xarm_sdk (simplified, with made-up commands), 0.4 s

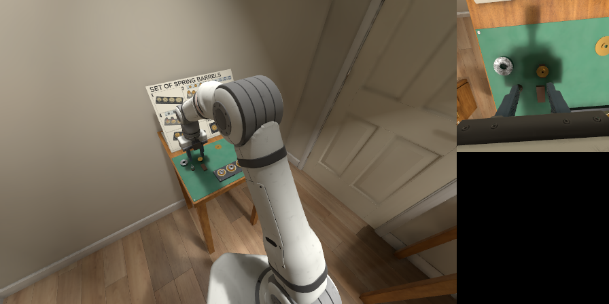R 524 335 57, 1 0 -100, 58 -81 1, 47. Base. Camera 6 155 595, 72 5 -70, 6 -100 0
arm.set_servo_cartesian([523.6, 335.3, 56.6, 179.5, -0.2, 35.6])
arm.set_gripper_position(360)
base.move(0.0, 0.0, 0.0)

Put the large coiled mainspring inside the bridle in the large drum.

arm.set_servo_cartesian([522.6, 394.4, 53.6, 180.0, -0.4, 35.6])
base.move(0.1, 0.0, 0.0)
